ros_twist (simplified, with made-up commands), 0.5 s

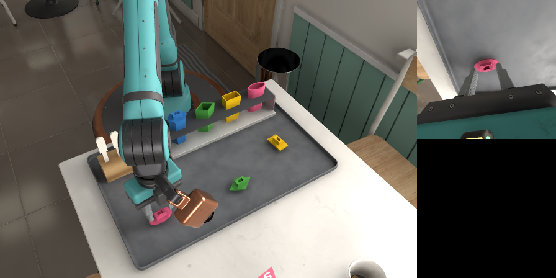R 634 -336 44, 0 0 -100, -4 100 0, 41. Camera 1082 -497 770, -56 38 -73, 57 82 -2

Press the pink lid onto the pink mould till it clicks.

twist: {linear: {x: 0.001, y: 0.000, z: -0.018}, angular: {x: 0.00, y: 0.00, z: 0.00}}
gripper: {position: 0.041}
